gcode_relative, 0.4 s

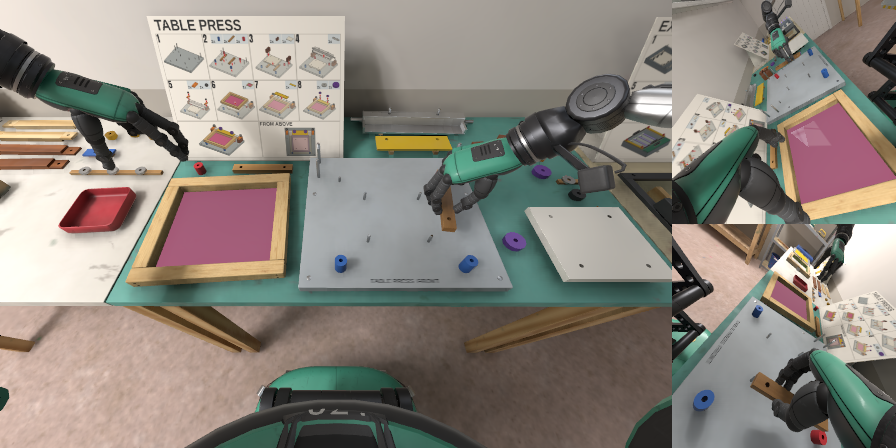R 432 -208 84, 0 -1 -100, 18 98 -1, 17, tips 15 32 123, 24 63 125, 7 64 124, -10 43 56, -22 41 51. L 480 328 158, 0 0 -100, -26 97 0, 96, tips 15 12 123, 24 -105 124, 6 -106 125, -10 -40 66, -21 -39 60. Base. Head 0 46. Camera 144 0 440, 57 0 -82, 0 -100 0

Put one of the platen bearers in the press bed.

T1 G91 G1 X-6.8 Y19.2 Z-15.6 A0.2 B0.0 C8.0 S1.4
